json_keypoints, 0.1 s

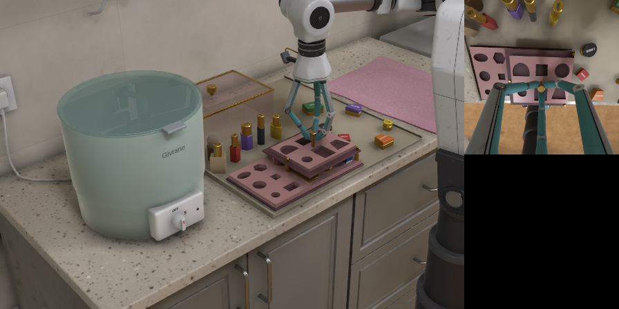R 418 -100 88, -3 -2 -100, -61 -79 3, 9, tips 0 -11 198, 8 5 198, -10 6 199. Base. Camera -387 1062 879, 58 -63 -51, -75 -66 -4
{"arm": {"points": [422.4, -97.7, 208.0, 427.2, -88.2, 87.6, 409.7, -111.0, 88.6], "thumb": [0.0, -11.0, 197.7], "index": [7.8, 5.2, 198.0], "middle": [-10.2, 6.5, 198.5]}, "base": [0.0, 0.0, 0.000]}

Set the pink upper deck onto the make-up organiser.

{"arm": {"points": [422.7, -98.6, 208.3, 436.9, -76.9, 87.4, 400.6, -124.1, 89.4], "thumb": [-1.0, 13.1, 188.1], "index": [-24.7, -13.1, 180.0], "middle": [24.4, -16.3, 178.0]}, "base": [0.0, -0.1, 0.000]}
